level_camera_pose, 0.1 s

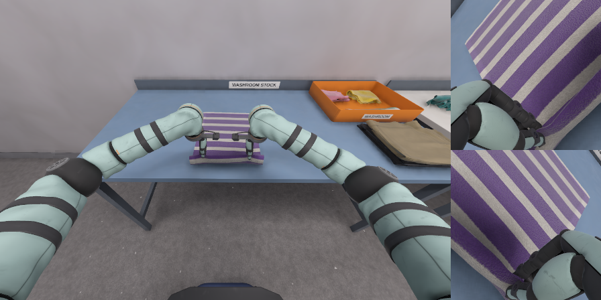R 94 446 395, 0 96 -28, 2 28 96, 0, tips 13 28 105, 18 41 105, 3 38 106. L -89 445 401, 0 96 -27, -2 -27 -96, 0, tips 14 -31 105, 18 -43 106, 3 -42 106. Base. Head 0 34. Camera 1295, 0 73 69, 100 0 0
R524611349500596472502528596000t500500500i500500500m500500500 L478611350500596473498473404000t500500500i500500500m500500500 B500500500 E500500

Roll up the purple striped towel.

R524611351500593464502536593000t506541476i496473483m502487491 L478611352499593464498464407000t505460475i496528483m502514491 E500499
